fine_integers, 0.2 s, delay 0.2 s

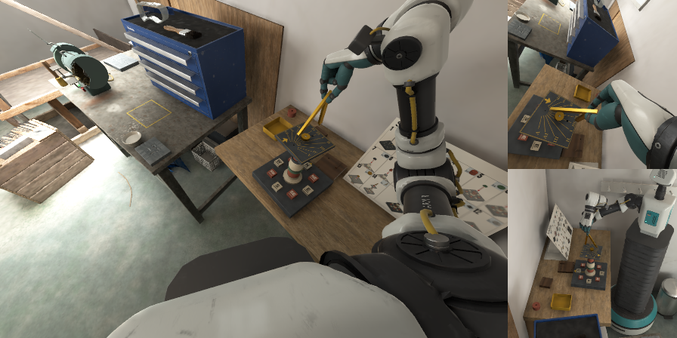R 421 -313 408, 2 0 -100, 97 23 2, 0, tips 15 38 124, 16 56 126, 7 45 62, -10 43 56, -22 42 51. Base. Camera 62 -22 679, 55 -14 -82, -25 -97 0
42098,-31279,40769,19441,24457,228,0,1525,3802,12432,1604,5566,12564,658,4495,6235,-1008,4255,5576,-2195,4184,5066,0,0,0

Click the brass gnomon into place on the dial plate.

41751,-29876,39067,19728,24271,305,53,1754,5182,11940,1796,4331,12099,656,4491,6216,-1056,4210,5625,-2157,4184,5066,2,1,0
